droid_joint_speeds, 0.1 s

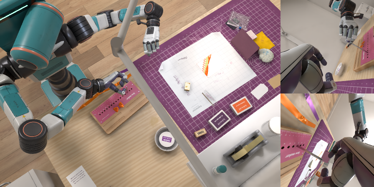R joints 113 2 -115 125 -1 -38 25, 354 256 118, 71 58 -40, -66 74 -12, 13, tips 17 24 104, 18 70 105, 6 35 85, -8 31 77, -17 31 68. L joints -21 30 73 122 120 -83 -70, 298 433 157, 66 -23 -71, -41 68 -61, 7, tips 18 -29 104, 18 -67 105, 7 -36 86, -8 -31 79, -18 -32 70. Torso joints 257. Camera 782 30 1372, -27 19 -94, 57 82 0

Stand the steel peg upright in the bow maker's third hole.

[0.89, -0.10, 0.13, -0.47, 1.08, 0.97, 0.11, 0.86, 0.000, 0.000, 0.000, 0.000, 0.000, 0.000, 0.000, 0.000, 0.000, 0.000, 0.000, 0.000, -0.002, 0.004, 0.009, 0.00, 0.00, 0.00, 0.02, 0.00, 0.01, 0.01, 0.92, 0.000, 0.000, 0.000, 0.000, 0.000, 0.000, 0.000, 0.000, 0.000, 0.000, 0.000, 0.000, 0.000, 0.000, 0.000, 0.000]
